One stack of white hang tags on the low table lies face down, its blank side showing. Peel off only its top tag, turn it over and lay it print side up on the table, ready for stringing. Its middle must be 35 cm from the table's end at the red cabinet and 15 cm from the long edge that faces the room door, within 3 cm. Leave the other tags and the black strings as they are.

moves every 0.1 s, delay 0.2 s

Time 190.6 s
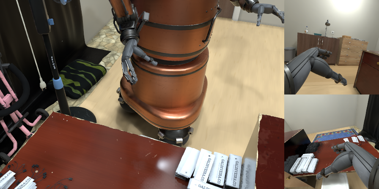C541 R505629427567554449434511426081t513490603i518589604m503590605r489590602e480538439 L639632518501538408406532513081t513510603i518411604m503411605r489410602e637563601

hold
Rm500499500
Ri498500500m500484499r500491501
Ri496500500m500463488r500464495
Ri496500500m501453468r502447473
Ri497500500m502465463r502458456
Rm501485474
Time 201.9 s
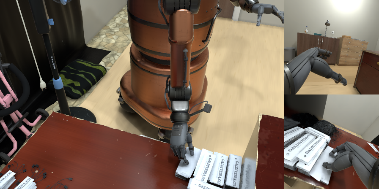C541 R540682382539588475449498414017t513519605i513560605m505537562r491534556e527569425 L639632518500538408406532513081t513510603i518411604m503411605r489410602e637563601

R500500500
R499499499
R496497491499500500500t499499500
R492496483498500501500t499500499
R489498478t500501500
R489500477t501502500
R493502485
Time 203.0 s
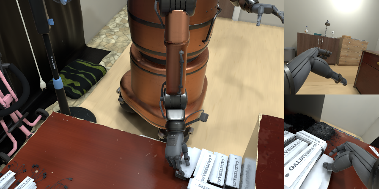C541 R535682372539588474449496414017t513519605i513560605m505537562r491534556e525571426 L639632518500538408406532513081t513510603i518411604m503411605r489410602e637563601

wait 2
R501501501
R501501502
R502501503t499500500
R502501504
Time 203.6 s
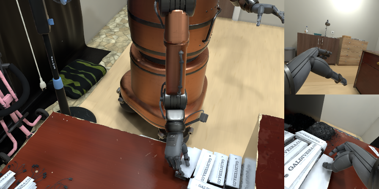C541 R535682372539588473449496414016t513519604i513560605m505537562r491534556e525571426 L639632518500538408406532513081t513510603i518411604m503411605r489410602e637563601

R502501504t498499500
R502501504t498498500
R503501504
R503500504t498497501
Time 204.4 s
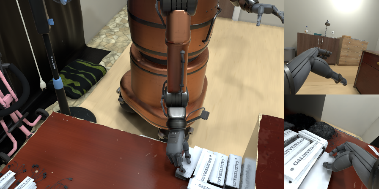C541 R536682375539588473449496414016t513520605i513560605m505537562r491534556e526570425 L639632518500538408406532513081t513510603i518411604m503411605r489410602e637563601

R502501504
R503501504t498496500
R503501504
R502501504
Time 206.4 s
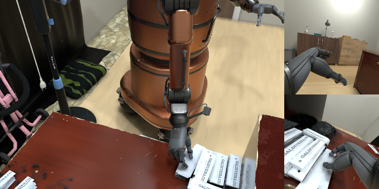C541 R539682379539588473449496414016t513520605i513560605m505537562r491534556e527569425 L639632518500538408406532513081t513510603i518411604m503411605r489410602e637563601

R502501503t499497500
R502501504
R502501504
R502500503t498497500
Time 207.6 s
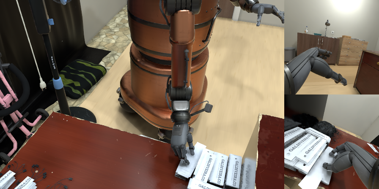C541 R540682382539588473449496414018t512518604i513560605m505537562r491534556e528569425 L639632518500538408406532513081t513510603i518411604m503411605r489410602e637563601

R505492511498515486500t501502500
R507493514497520482500
R510494517497524479500t501502500i500499500
R510496519496526476500t501509498i501492498m500500499r500500499
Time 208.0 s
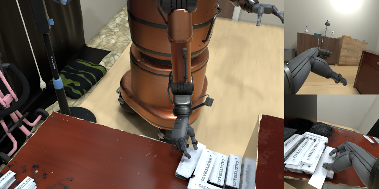C541 R543678386547580463435503424017t512518605i513560605m505537562r491534556e525568425 L639632518500538408406532513081t513510603i518411604m503411605r489410602e637563601

R511497520496527475500t500501500i500499500m501500500r501500500
R512499520496527475500t501511498i501489498m500500499r500500499
R512501519496528474500t500499501i500502501m500500501r500500501
R512504518496529473500t500497501i499503501
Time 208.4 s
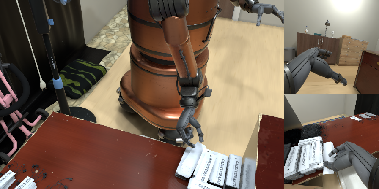C541 R548676393552560439416527454011t513523604i513556605m505537562r492534555e520573427 L639632518500538408406532513081t513510603i518411604m503411605r489410602e637563601

R512505517495530473500
R511505515495530473500
R511506513495531472500
R510507511495532471500
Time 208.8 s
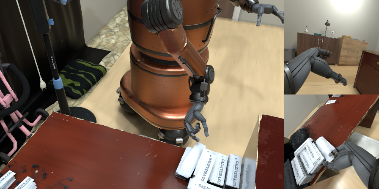C541 R553677400538536415420559489012t513522605i513557606m505537563r492534556e516584432 L639632518500538408406532513081t513510603i518411604m503411605r489410602e637563601

R509508509495532471500e495528521
R507509506496530472500
R505510503496529473500e503515512
R504510500496527475500e509506503
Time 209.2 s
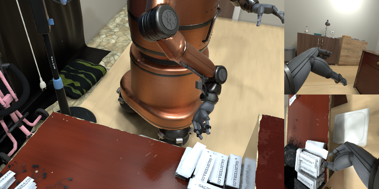C541 R556679404505519402454588514013t513522605i513557606m505537563r492534556e515596440 L639632518500538408406532513081t513510603i518411604m503411605r489410602e637563601

R504509499496524478500e512500497
R502507498497520481500e509498497
R500506496498517485500e502500501
R498504495499512489500
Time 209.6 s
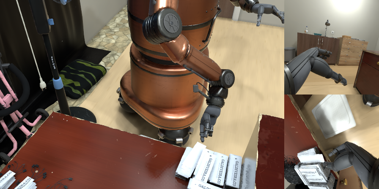C541 R556683404473517405494598519013t513522605i513557606m505537563r492534556e518600443 L639633518500539408406532513081t513510603i518411604m503411605r489410602e637563601

R497503496499507494500
R498501497
R500500499500500499500
hold
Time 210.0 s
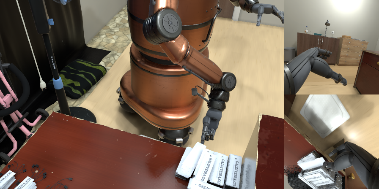C541 R555685402461519410511598516013t513522605i513557606m505537563r492534556e518600443 L639632518500538408406532513081t513510603i518411604m503411605r489410602e637563601

hold
R497500496t500501500i500498500
R496499492t500502500i500497500
R495499491t500506499i500494499m500500499r500500498
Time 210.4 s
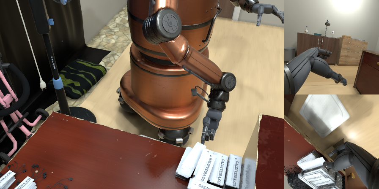C541 R555685402462520410511598517013t513522605i513557606m505537563r492534556e517600443 L639632518500538408406532513081t513510603i518411604m503411605r489410602e637563601

R496499493t500505500r500500499
R498500496t500503499i500496499
R499500498t500503499i500496499m500500498r500500498
Rt500501500i500499500m500500501r500500501
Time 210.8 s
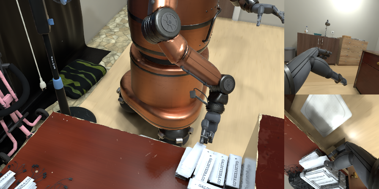C541 R554685398462520410511598517005t513526604i513552605m505537562r492534555e517599443 L639632518500538408406532513081t513510603i518411604m503411605r489410602e637563601

Rt500503500i500499500m500500499r500500499
Rt500502501i500499501m500500501r500500501
Rt500501500i500499500
Rt500503499i501497499m500500499r500500499
Rt499502499i500498499m500500501r500500501
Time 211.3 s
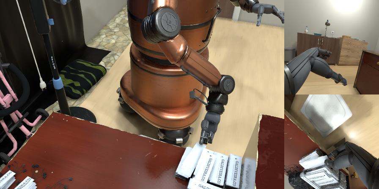C541 R553685398462520410511598517001t513529604i513550605m505537561r492534554e517599443 L639632518500538408406532513081t513510603i518411604m503411605r489410602e637563601

Rt500503499i500497499m500500499r500500499
Rt500502501i500499501m500500501r500500501
hold
Rt500502501i500498501
Rt500504500i500496500
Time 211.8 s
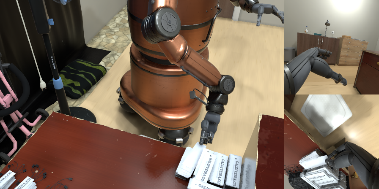C541 R553685398462520410511598517000t513532604i514547605m505537562r492534555e517599442 L639632518500538408406532513081t513510603i518411604m503411605r489410602e637563601

hold
Rt500504498i501496498m500500499r500500499
Rm500500498r500500498
Rt500505498i501495498m500500497
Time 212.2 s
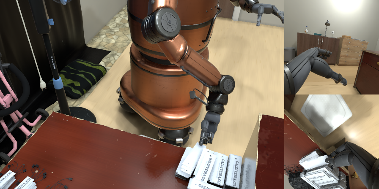C541 R553685398462520410511598517000t513534605i514545606m505537562r492534555e517599442 L639632518500538408406532513081t513510603i518411604m503411605r489410602e637563601

Ri500496499m500500497r500500498
Rr500501498
R499500500499500500500m500500498
R498500501499499499500
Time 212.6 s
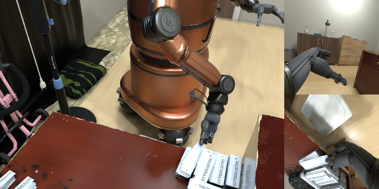C541 R553685398462520410511598517000t513535604i514544605m505537559r492534553e517599442 L639632518500538408406532513081t513510603i518411604m503411605r489410602e637563601

R496500503499497499500
R495499504498496499500
R496499504497496500500
R496499505497495501500
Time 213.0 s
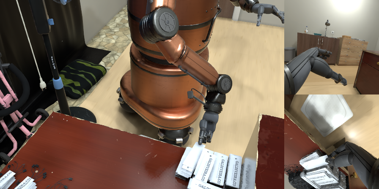C541 R552685399464519408512598515000t513535604i514544605m505537557r492535552e515599443 L639632518500538408406532513081t513510603i518411604m503411605r489410602e637563601

R496497505495495502500
R495496504494496502500
R497493504495496502500
R497489503496497501500
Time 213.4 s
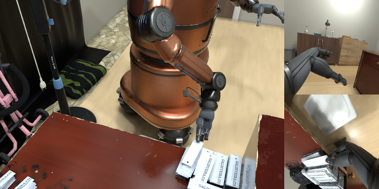C541 R551684401470512405509599510000t513535604i514544605m505537557r492535552e512599443 L639632518500538408406532513081t513510603i518411604m503411605r489410602e637563601

R497484502499498500500
R496482502
R497481502502500499500
R497482502504501499500
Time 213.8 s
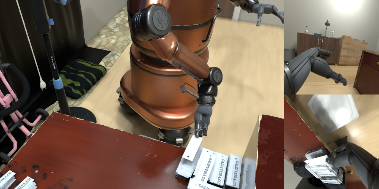C541 R549679402474508404508600507000t513535604i514544605m505537557r492535552e509597442 L639632518500538408406532513081t513510603i518411604m503411605r489410602e637563601

R498488501
R500495500501500500500
hold
hold
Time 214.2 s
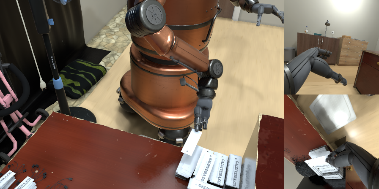C541 R548673403474512404509599510000t513535604i514544605m505537557r492535552e505592440 L639632518500538408406532513081t513510603i518411604m503411605r489410602e637563601

R490496497504499511500
R480491495508498523500
R476489494510497529500t501504499
R474489494511497531500
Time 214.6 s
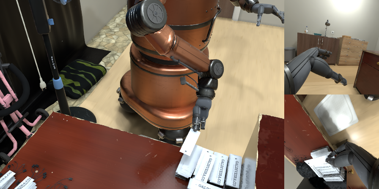C541 R545671402474513404497599514000t513535604i514544605m505537557r492535552e505591439 L639632518500538408406532513081t513510603i518411604m503411605r489410602e637563601

R473490493512497533500m500500501
R472490493514496535500t501503499i500497499
R471490492515495536500
R470491493516494537500
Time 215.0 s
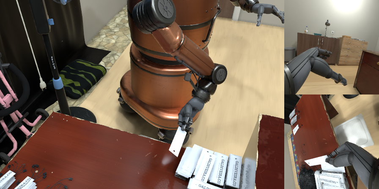C541 R534667399472517406452582529000t513535604i514544605m505537558r492535552e511585434 L639632518500538408406532513081t513510603i518411604m503411605r489410602e637563601

R469493493517493538500
R469494492518493538500e514506501
R470495492518492538500e512509503
R471497493519490538500e511510504
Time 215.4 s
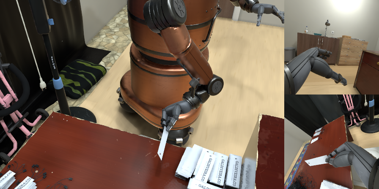C541 R521664396470524408414535537000t513535604i514544605m505537558r492535552e518583431 L639632518500538408406532513081t513510603i518411604m503411605r489410602e637563601

R472499493520489538500
R473500493520488537500
R474501494520487535500
R476502494519487534500
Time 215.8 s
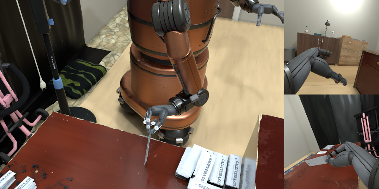C541 R508664393467533411407472524000t513535604i514544605m505537558r492535552e523587433 L639632518500538408406532513081t513510603i518411604m503411605r489410602e637563601

R478504494519486532500
R480505495519486530500
R482506495518486528500
R484507496517486526500
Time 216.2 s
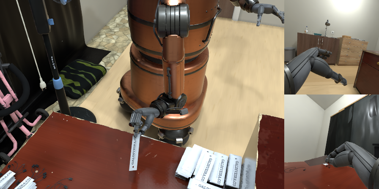C541 R497665391467542416431428491000t513535604i514544605m505537558r492535552e525591435 L639632518500538408406532513081t513510603i518411604m503411605r489410602e637563601

R487507497516487523500
R490508498514488520500
R495512498510492511500
R498516498507497502500
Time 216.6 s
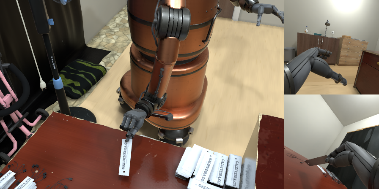C541 R491669389466550421466415460000t513535604i514544605m505537558r492535552e524594437 L639632518500538408406532513081t513510603i518411604m503411605r489410602e637563601

R500519501507500498500
R501519504507500497500
R501518507507500496500
R501517507508500496500
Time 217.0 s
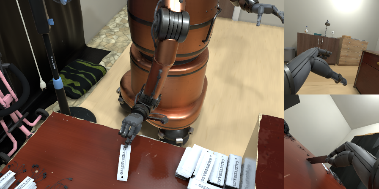C541 R490676389467558426472419449000t513534604i514544605m505537558r492535552e524597440 L639632518500538408406532513081t513510603i518411604m503411605r489410602e637563601

R501514506507500497500
R501511505506500498500
R501508503504500498500
R501506501503500499500
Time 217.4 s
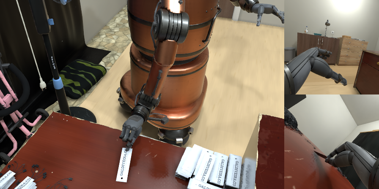C541 R491683392471567432468426441000t513534604i514544605m505537558r492535552e524598441 L639632518500538408406532513081t513510603i518411604m503411605r489410602e637563601

hold
hold
hold
R499502499503500498500
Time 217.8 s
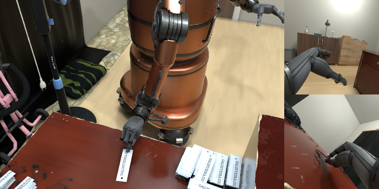C541 R491686393471570434468428438000t513533605i514544605m505537558r492535552e524599441 L639632518500538408406532513081t513510603i518411604m503411605r489410602e637563601

R499504498505500497500t500504499i500498499
R498502497506500497500t500501500i500499500
R498501497507500498500t500499500i500501500
R498499496508500497500t500497500i499503500
